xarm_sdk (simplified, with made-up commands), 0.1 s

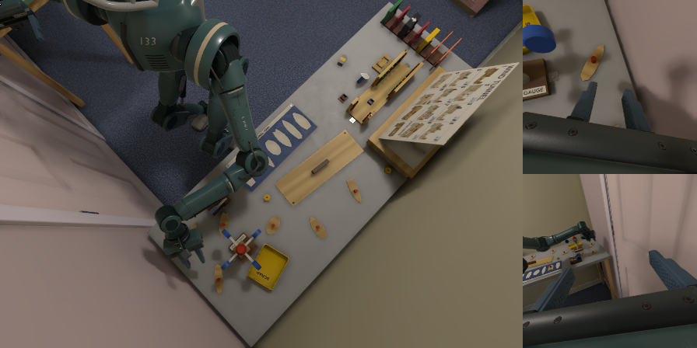R 292 -305 1068, 57 81 -11, 82 -57 7, 110. L 587 428 825, 43 52 -74, 77 -64 0, 38. Base. Camera 388 571 1827, -16 -10 -98, -51 86 -1
right.set_servo_cartesian([292.4, -304.6, 1068.2, 147.6, -82.2, 87.3])
right.set_gripper_position(850)
left.set_servo_cartesian([587.2, 427.8, 825.2, -179.8, -42.2, 50.0])
left.set_gripper_position(294)
base.move(0.0, 0.0, 0.0)

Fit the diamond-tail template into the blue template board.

right.set_servo_cartesian([292.4, -304.5, 1068.1, 147.8, -82.2, 87.2])
left.set_servo_cartesian([601.1, 468.3, 825.0, -179.9, -43.5, 61.8])
base.move(0.0, 0.1, 0.0)
